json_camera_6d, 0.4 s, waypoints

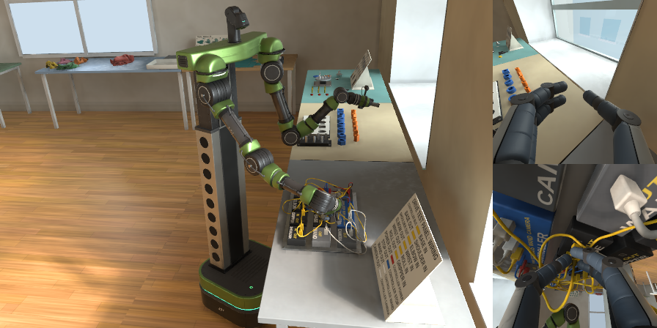R 358 228 1966, -2 45 89, -94 29 -16, 2, tips 0 -13 145, 12 2 145, -12 10 146. L 706 -336 2460, 72 0 70, 64 39 -66, 24, tips 0 21 145, 12 -20 146, -12 -20 147. Base. Camera 1147, -6 -90 -43
{"right": {"position": [0.358, 0.228, 1.966], "rotation": [0.328, 0.845, -0.421, -0.944, 0.285, -0.163], "gripper": 0.002, "thumb": [0.000, -0.013, 0.145], "index": [0.012, 0.002, 0.145], "middle": [-0.012, 0.010, 0.146]}, "left": {"position": [0.706, -0.336, 2.460], "rotation": [0.274, -0.921, -0.276, 0.641, 0.389, -0.662], "gripper": 0.024, "thumb": [0.000, 0.021, 0.145], "index": [0.012, -0.020, 0.146], "middle": [-0.012, -0.020, 0.147]}, "base": [0.000, 0.000, 0.000]}

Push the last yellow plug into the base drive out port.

{"right": {"position": [0.359, 0.243, 1.974], "rotation": [0.328, 0.845, -0.421, -0.944, 0.285, -0.163], "gripper": 0.000, "thumb": [0.000, -0.009, 0.143], "index": [0.012, 0.000, 0.144], "middle": [-0.012, 0.008, 0.145]}, "left": {"position": [0.706, -0.336, 2.461], "rotation": [0.274, -0.921, -0.276, 0.641, 0.389, -0.662], "gripper": 0.024, "thumb": [0.000, 0.021, 0.145], "index": [0.012, -0.019, 0.146], "middle": [-0.012, -0.021, 0.146]}, "base": [0.000, 0.000, 0.000]}
